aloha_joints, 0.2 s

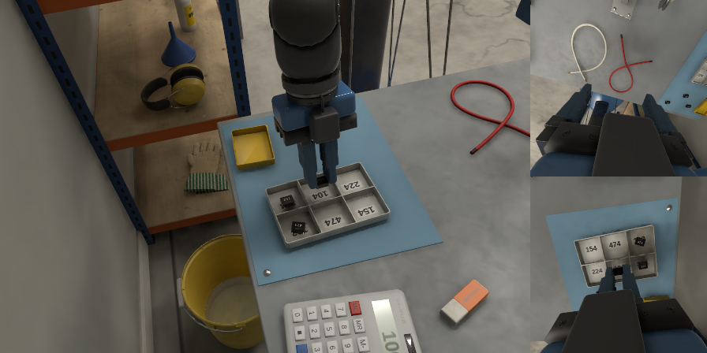R joints 28 24 73 6 -84 -24, 578 -451 47, 24 -1 -97, -6 -100 0, 17. L joints -34 40 74 0 -114 34, 554 -98 197, 0 0 -100, 0 -100 0, 94. Torso joints 766. Camera 953 -629 528, -63 17 -76, 34 94 -8
[-0.585, 0.704, 1.285, 0.000, -1.989, 0.585, 1.00, 0.481, 0.422, 1.271, 0.098, -1.473, -0.418, 0.18, 0.766]

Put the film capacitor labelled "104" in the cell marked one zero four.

[-0.585, 0.704, 1.286, 0.000, -1.990, 0.585, 1.00, 0.481, 0.422, 1.232, 0.099, -1.434, -0.422, 0.14, 0.766]
